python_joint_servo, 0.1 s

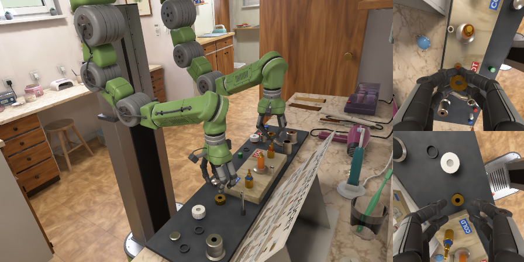R joints -2 -20 57 67 132 132 -23, 457 -182 89, 0 1 -100, -92 39 1, 42, tips 18 -29 146, 18 29 147, -18 29 147, -18 -29 146. L joints -13 12 24 79 114 155 138, 523 94 139, 0 0 -100, -98 -19 0, 0, tips 20 6 144, 18 -9 145, -18 -14 146, -18 15 146. Torso joints 785. Base. Camera 816 -739 593, -54 72 -43, 82 56 -10
right.servo_j([-0.035, -0.351, 0.997, 1.177, 2.307, 2.304, -0.409])
right.gripper.move(0.042)
right.move_thumb(0.018, -0.029, 0.146)
right.move_index(0.018, 0.029, 0.147)
right.move_middle(-0.018, 0.029, 0.147)
right.move_ring(-0.018, -0.029, 0.146)
left.servo_j([-0.229, 0.204, 0.427, 1.385, 1.986, 2.709, 2.404])
left.gripper.move(0.000)
left.move_thumb(0.020, 0.006, 0.144)
left.move_index(0.018, -0.009, 0.145)
left.move_middle(-0.018, -0.014, 0.146)
left.move_ring(-0.018, 0.015, 0.146)
torso.move(0.785)
base.move(0.000, 0.000, 0.000)

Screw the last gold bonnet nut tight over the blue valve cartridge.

right.servo_j([-0.033, -0.326, 0.913, 1.175, 2.362, 2.201, -0.379])
right.gripper.move(0.041)
left.servo_j([-0.228, 0.203, 0.427, 1.386, 1.988, 2.708, 2.401])
left.move_thumb(0.019, -0.003, 0.140)
left.move_index(0.018, 0.008, 0.137)
left.move_middle(-0.018, 0.004, 0.138)
left.move_ring(-0.018, -0.005, 0.137)
